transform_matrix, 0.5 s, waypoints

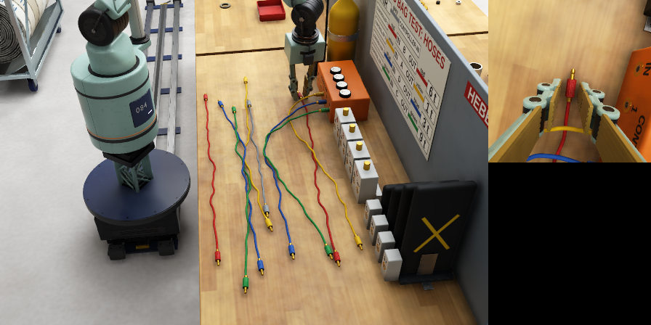R 715 224 827, -10 10 -99, 74 67 0, 28. Base. Camera 1419 -1261 1895, -41 64 -65, 86 51 -4
matrix: -0.668 0.738 -0.098 0.715 0.731 0.675 0.100 0.224 0.140 -0.005 -0.990 0.827; gripper: 0.028
base: 0.000 0.000 0.000

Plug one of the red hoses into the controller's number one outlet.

matrix: -0.669 0.738 -0.095 0.715 0.731 0.675 0.100 0.224 0.138 -0.003 -0.990 0.827; gripper: 0.000
